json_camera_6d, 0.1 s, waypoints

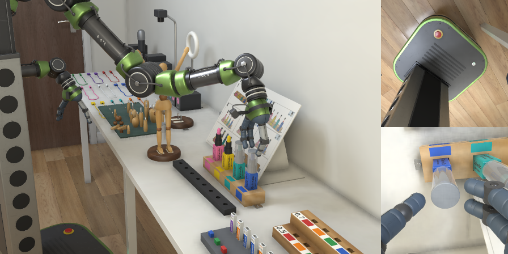R 188 60 1370, -4 92 38, -38 -37 85, 40, tips 0 -29 146, 12 28 147, -12 28 146. L -516 -37 2045, -1 94 34, 96 11 -26, 126, tips 0 75 145, 12 -74 147, -12 -74 147. Base. Camera 697, 1 -94 -34
{"right": {"position": [0.188, 0.060, 1.370], "rotation": [-0.923, 0.112, -0.368, -0.382, -0.371, 0.846], "gripper": 0.040, "thumb": [0.000, -0.029, 0.146], "index": [0.012, 0.028, 0.147], "middle": [-0.012, 0.028, 0.146]}, "left": {"position": [-0.516, -0.037, 2.045], "rotation": [0.285, -0.324, 0.902, 0.958, 0.108, -0.264], "gripper": 0.126, "thumb": [0.000, 0.075, 0.145], "index": [0.012, -0.074, 0.147], "middle": [-0.012, -0.074, 0.147]}, "base": [0.000, 0.000, 0.000]}

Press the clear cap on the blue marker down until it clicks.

{"right": {"position": [0.187, 0.046, 1.370], "rotation": [-0.923, 0.111, -0.369, -0.383, -0.371, 0.846], "gripper": 0.039, "thumb": [0.000, -0.029, 0.146], "index": [0.012, 0.028, 0.147], "middle": [-0.012, 0.027, 0.146]}, "left": {"position": [-0.517, -0.037, 2.045], "rotation": [0.285, -0.326, 0.901, 0.959, 0.107, -0.264], "gripper": 0.126, "thumb": [0.000, 0.075, 0.145], "index": [0.012, -0.074, 0.147], "middle": [-0.012, -0.074, 0.147]}, "base": [0.000, 0.000, -0.001]}
